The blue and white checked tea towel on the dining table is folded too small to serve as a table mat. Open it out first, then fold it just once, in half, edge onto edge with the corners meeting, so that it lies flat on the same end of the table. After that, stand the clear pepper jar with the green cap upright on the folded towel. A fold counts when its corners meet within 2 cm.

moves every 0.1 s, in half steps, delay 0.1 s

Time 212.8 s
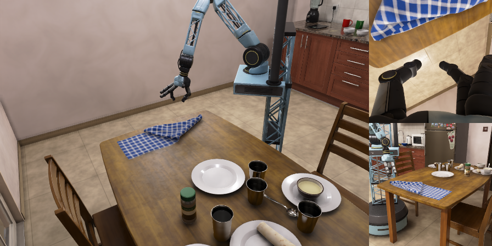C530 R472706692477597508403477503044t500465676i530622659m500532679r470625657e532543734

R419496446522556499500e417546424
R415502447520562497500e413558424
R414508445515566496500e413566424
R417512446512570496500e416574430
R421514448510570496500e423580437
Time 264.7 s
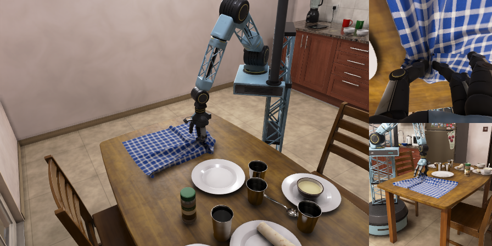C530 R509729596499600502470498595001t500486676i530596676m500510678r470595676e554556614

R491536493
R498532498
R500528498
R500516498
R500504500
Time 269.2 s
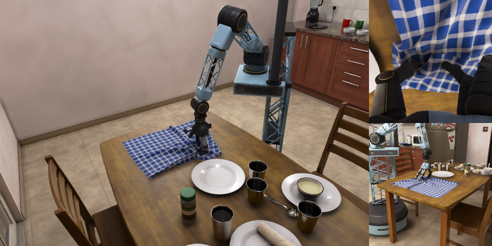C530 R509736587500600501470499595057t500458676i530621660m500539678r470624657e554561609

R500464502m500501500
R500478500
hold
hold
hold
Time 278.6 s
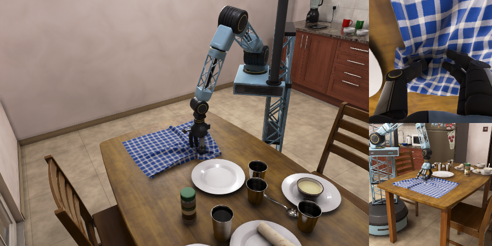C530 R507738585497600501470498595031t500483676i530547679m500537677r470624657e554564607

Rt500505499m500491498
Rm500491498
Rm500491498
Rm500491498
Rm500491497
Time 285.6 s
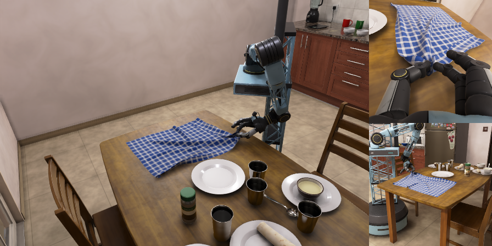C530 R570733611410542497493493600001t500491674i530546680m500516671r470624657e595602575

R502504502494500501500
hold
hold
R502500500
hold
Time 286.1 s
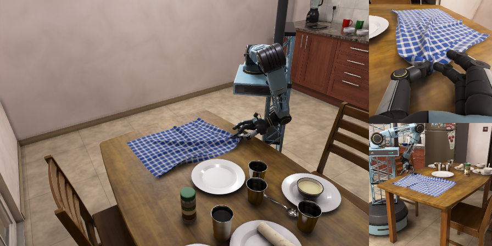C530 R571735611409541495494497600001t500491674i530546680m500516671r470624657e596604574

hold
Rt500491501i500528501m500506507
R500498500t500477502i500571483m500511508
Rt500470502i500563483m500517508
Rt500482502i500546478m500509502
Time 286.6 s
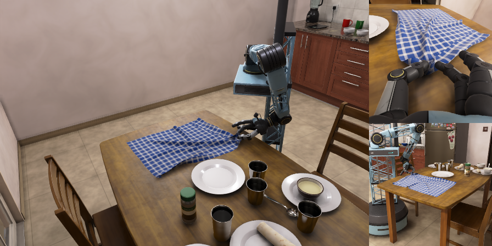C530 R571734611409541495494497600028t500474675i530604671m500526679r470624657e596603574

Rt500494500i500519487m500503499
Rt500501500i500510493
Rt500502500i500505496m500499499
hold
hold
hold
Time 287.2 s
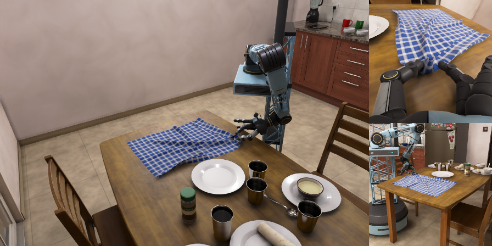C530 R571734611409541495494497600036t500469676i530625657m500529678r470624657e596603575

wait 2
R502498500
R514494502e488508500
R531486501e474510500
R537476502e484500502
R535464503e503478506
R523446503495494497500
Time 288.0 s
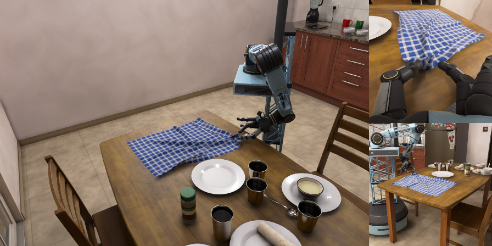C530 R577730611409541496494497600036t500469676i530625657m500529678r470624657e593602575

R509442503493490493500
R499460504
hold
hold
R500500500
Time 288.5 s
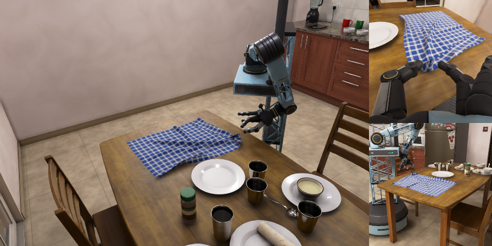C530 R578722611411544490489500599036t500469676i530625657m500529678r470624657e593593578

hold
R495498491502502500500t500503500m500497500
R482494475506504499500t500505500m500495500
R465486457512508496500m500495500
R451480443517512493500t500505500m500495500
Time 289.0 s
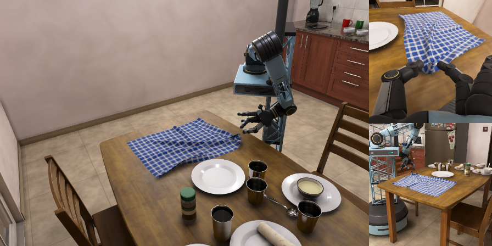C530 R575721607411545495492496600029t500473676i530625657m500525678r470624657e588589580

R449480443522508486500t500502500m500499500
R457484460524496474500t500504499i500499501m500494498r500499502
R471486480523484464500t500501500i500499500m500499500r500501500
R474486490522480458500t500501500m500497500r500500501
R474488492523480456500t500506498i500498502m500491497r500496503
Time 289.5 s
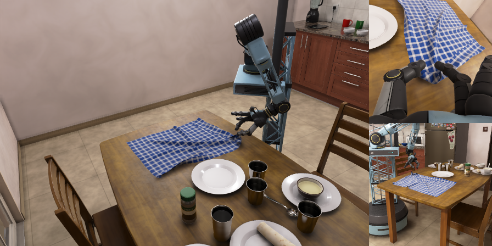C530 R566717598424564502485478596021t500476675i530621660m500521678r470625657e566569597

R471490494523480456500t500500501i500503497m500500501r500499500
R472494500522478460500t500501500m500499500r500501499
R477500506519470465500t500499501i500505496m500505502
R481504507515464467500i500503497
R483504511511460470500i500504496
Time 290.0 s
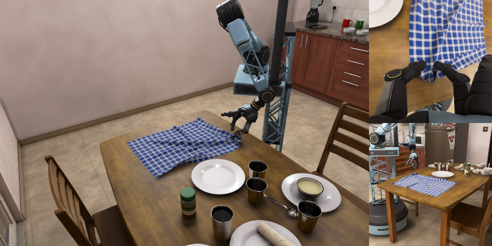C530 R560717598448585502455471585019t500477676i530623658m500519678r470625657e549554619

R486506514512458472500i500502498
R486508514510458472500i500501499
R488508514512458472500
R488506514511458470500
R490508512510460472500
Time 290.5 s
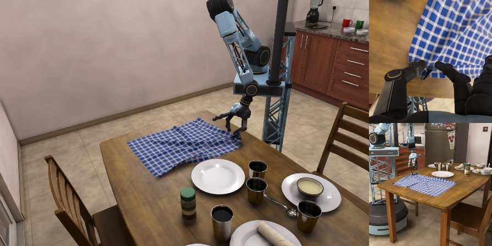C530 R557719601471596496422479559020t500477676i530624657m500520678r470624657e539548636

R490510512510462474500e482484543
R492508513510464474500e491488534
R493506509508466476500
R493506509507468479500e463510536
R493506507507474483500e449520538
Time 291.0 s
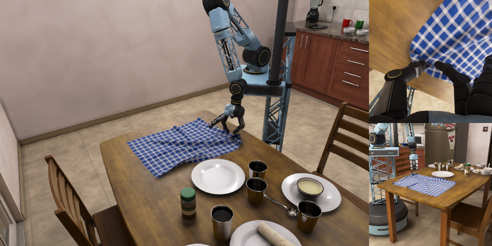C530 R556721604493600498405494531020t500477676i530624657m500520678r470624657e534546645

R495506507506480485500
R497504505503486491500
hold
hold
hold
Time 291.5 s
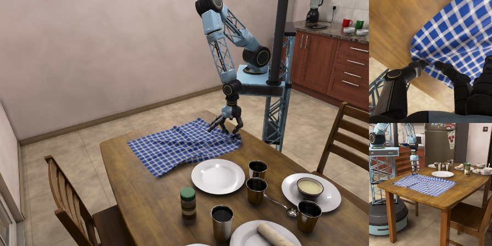C530 R555722605500600500402500521020t500477676i530624657m500520678r470624657e528550650

hold
R495518505
R489536508502498500500
R485548510
R485546508
R491540507
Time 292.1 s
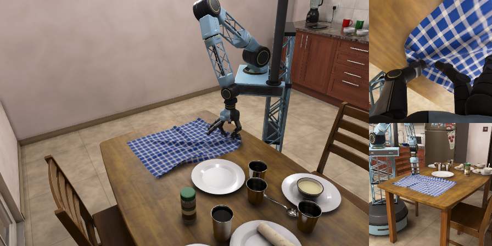C530 R553730606500600501402500520020t500477676i530624657m500520678r470624657e523556646

R495534505
R498530502
R500526500
R500516500
hold
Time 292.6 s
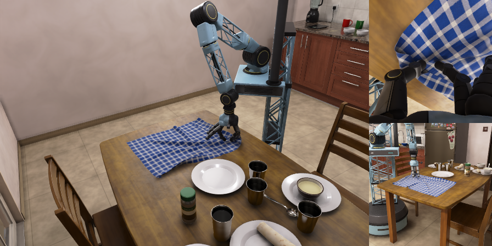C530 R552738607500600501402500520019t500478676i530624657m500520678r470624657e520563642

hold
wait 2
R502502500t500496500m500504500
R504502499498498500500t500491501m500509500
R506500499t500486501m500513500
R506500499t500481500m500517499
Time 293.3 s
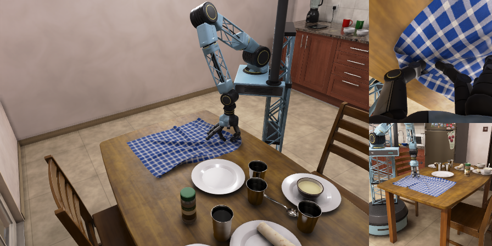C530 R553738607500600500402500519027t500475675i530624657m500525678r470624657e520563642

R508502499t500479499m500516499
R508502499t500478499m500512500
R508500499t500478499m500508501
R506500499t500481499m500510501
R506500499t500493500m500514500
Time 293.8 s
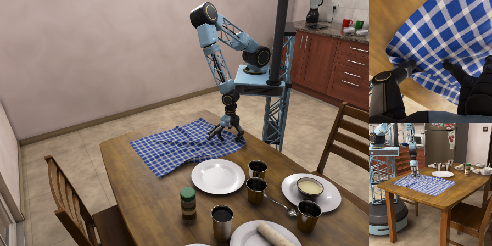C530 R554738606500600500402500519074t500446675i530624657m500543678r470624657e520563641

R506500499t500498501m500517500
R508500499t500498501m500519499
R508500499t500494501m500519499
R506500499t500491500m500515499
R506500499t500489500m500506500
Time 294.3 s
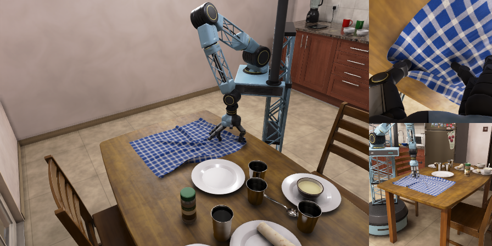C530 R556738606500600500402500519107t500438676i530624657m500568677r470624657e520563640

R506500499t500488500m500503501
R508500499t500488500m500504501
R508500499t500488500m500508501
R508500501t500486500m500509500
R506500499t500490501m500510500
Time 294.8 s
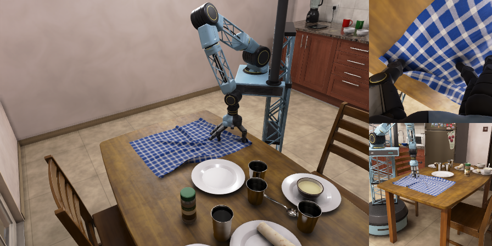C530 R558738606500600500402500519134t500421676i530624657m500579678r470624657e521564639

R506500499t500492500m500508500
R506500499t500495500
R508500501t500496499
R508500499
R506500499t500499500
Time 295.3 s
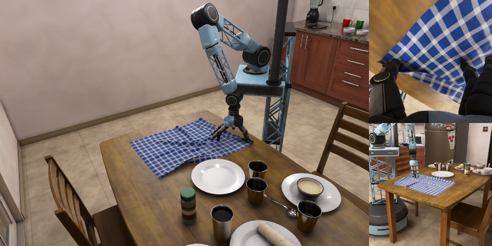C530 R559738606500600500402500519152t500410676i530624657m500589678r470624657e521564638

R506498499t500499500
R506498499
R508500499
R508500499
R508500501
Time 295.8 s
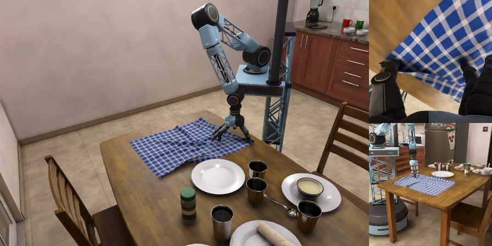C530 R561738605500600500402500519152t500409676i530624657m500588678r470624657e521564637

R506500499
R508500499
R508500499
R508500501
R506500499
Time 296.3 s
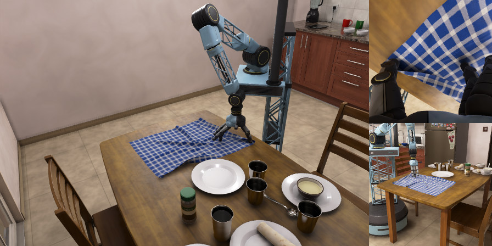C530 R563738605500600500402500519152t500409676i530624657m500588678r470624657e522565637

R506500499
R508498499
R508498499
R506500499
R506500499
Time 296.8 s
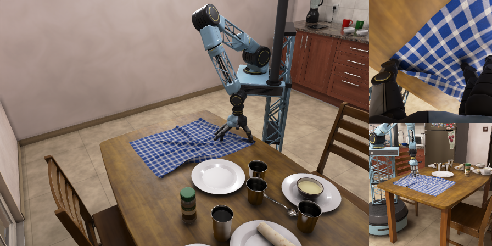C530 R564738604500600500402500519152t500409676i530624657m500588678r470624657e522565636

R506500499
R508500499
R508500501
R506500501
R506498499
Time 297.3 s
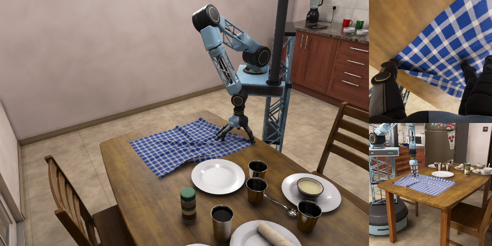C530 R566738604500600500402500519152t500409676i530624657m500588678r470624657e522565635

R506500499
R506500499
R508500499
R508498499
R508500499
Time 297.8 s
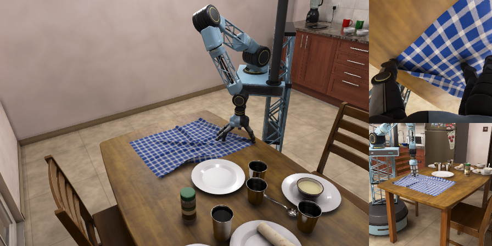C530 R568738604500600500402500519152t500409676i530624657m500588678r470624657e523566634

R506500499
hold
hold
hold
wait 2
R500478500t500504500m500496500
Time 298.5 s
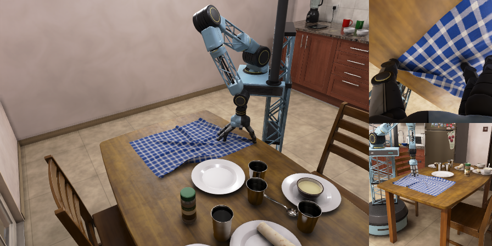C530 R569738604500600500402500519152t500409676i530624657m500588678r470624657e523566633

R498456502t500508500m500493500
R489440508t500510500m500490500
R476440514t500511500m500490500
R457448521500496500500t500509500m500490500
R444460527500490500500t500508500m500490500
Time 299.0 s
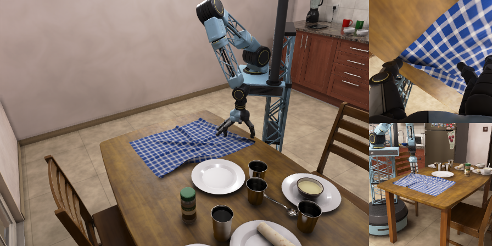C530 R565726605500600500402500519131t500421676i530624657m500576678r470624657e529552644

R428474533500480500500t500506500m500489500
R417482539502474500500t500506500m500489500
R413484542502472500500t500507500m500489500
R413484542500472500500t500508500m500489500
R416486544500470500500t500508500m500489500
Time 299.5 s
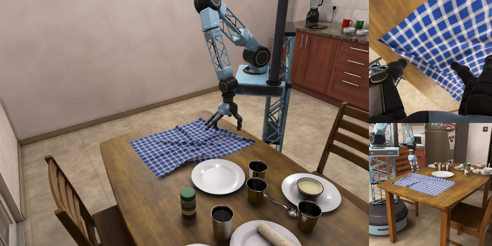C530 R547720614500600500400500500105t500431676i530624657m500559678r470624657e524547664

R416488546500470500500t500508500m500488500
R419490551500470500500t500509500m500488500
R422494559500472502500t500509500m500488500
R431500565500474502500t500509500m500489500
R438506570500474502500t500509500m500489500
